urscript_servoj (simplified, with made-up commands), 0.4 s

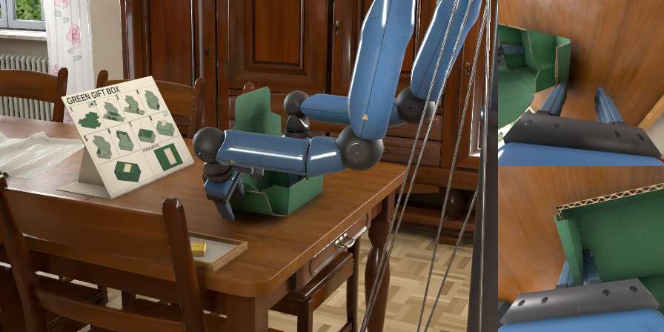R joints -10 12 80 0 -92 2, 504 -143 15, 1 0 -100, -13 99 0, 13. L joints 22 2 93 38 -98 -10, 455 223 62, 16 -59 -79, -7 79 -61, 55. Torso joints 706. Base. Camera -588 1659 636, 55 -79 -26, -82 -57 0
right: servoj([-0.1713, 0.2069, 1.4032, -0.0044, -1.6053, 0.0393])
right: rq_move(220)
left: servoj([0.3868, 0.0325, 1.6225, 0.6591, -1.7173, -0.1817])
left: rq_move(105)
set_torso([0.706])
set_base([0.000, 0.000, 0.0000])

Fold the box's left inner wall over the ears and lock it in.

right: servoj([-0.1737, 0.2113, 1.3784, -0.0029, -1.5934, 0.0406])
right: rq_move(245)
left: servoj([0.2314, 0.0538, 1.6681, 0.7078, -1.7513, 0.0262])
left: rq_move(104)
set_base([0.000, 0.000, 0.0007])
